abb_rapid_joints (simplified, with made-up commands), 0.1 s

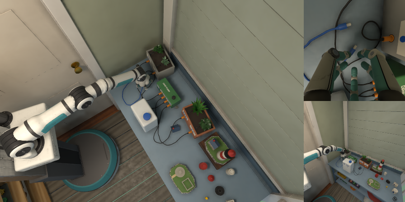R joints -21 87 36 8 48 70, 756 293 64, 10 15 -98, 59 -80 -6, 38, tips 0 -27 146, 26 -9 147, 16 22 147, -16 22 146, -26 -8 147. Torso joints 874. Base. Camera 662 -334 1474, 7 32 -95, 95 -32 -4
MoveAbsJ [-20.8,86.7,36.4,8.0,48.3,69.9], v10, fine, tool0;
g_MoveTo 38.0;
Set_thumb [0.0,-26.9,146.5];
Set_index [25.5,-8.7,146.9];
Set_middle [15.9,21.7,146.6];
Set_ring [-16.1,21.9,146.3];
Set_little [-25.8,-8.4,146.8];
Set_torso [874.0];
Set_base [0.0,0.0,0.0];

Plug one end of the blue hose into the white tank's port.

MoveAbsJ [-20.7,86.8,36.3,8.0,48.4,69.9], v10, fine, tool0;
g_MoveTo 38.3;
Set_thumb [0.0,-27.0,146.5];
Set_index [25.1,-8.1,146.3];
Set_middle [15.9,21.6,146.6];
Set_ring [-16.2,22.0,146.3];
Set_little [-25.9,-8.3,146.9];
Set_base [0.1,0.1,0.0];
